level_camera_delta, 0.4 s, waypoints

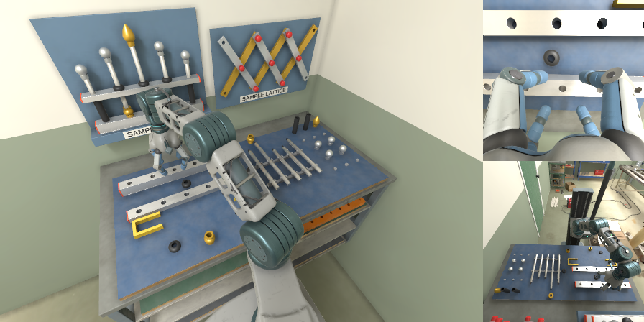R -270 580 612, 1 100 0, -95 1 32, 79, tips 0 -49 157, 49 0 158, 0 49 158, -49 0 158. Base. Head -25 43. Camera 684, 0 68 73, 100 0 0

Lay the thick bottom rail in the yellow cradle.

R500503507500501501501t500500500i500500500m500500500r500500500 B500500500
